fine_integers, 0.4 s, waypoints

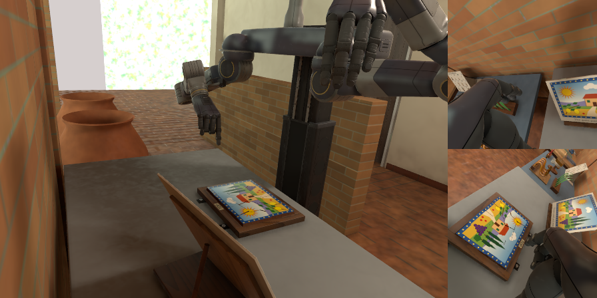R 251 -115 184, 0 -1 -100, 12 99 -1, 71, tips 15 -12 123, 15 106 124, 6 43 74, -10 40 66, -22 39 60. L 401 410 443, 0 0 -100, -87 -50 0, 96, tips 15 12 123, 21 -106 124, 4 -106 125, -13 -107 122, -28 -104 102. Base. Camera 829 689 475, -59 -74 -32, -79 61 6
25110,-11505,18404,1871,31339,-81,7139,1482,-1197,12278,1538,10560,12375,588,4324,7388,-986,3997,6571,-2154,3902,5951,40109,40994,44304,-27208,15705,-67,9600,1505,1205,12307,2109,-10570,12422,399,-10623,12529,-1252,-10689,12155,-2812,-10438,10221,0,0,0

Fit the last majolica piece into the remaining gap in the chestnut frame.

25062,-12169,18272,912,31354,38,7103,1492,-1260,12249,1546,10503,12384,590,4324,7398,-987,3998,6572,-2120,3910,5904,40174,41007,44276,-27204,15699,-66,9600,1504,1204,12307,2109,-10570,12422,399,-10623,12529,-1252,-10689,12155,-2812,-10438,10221,-6,18,2
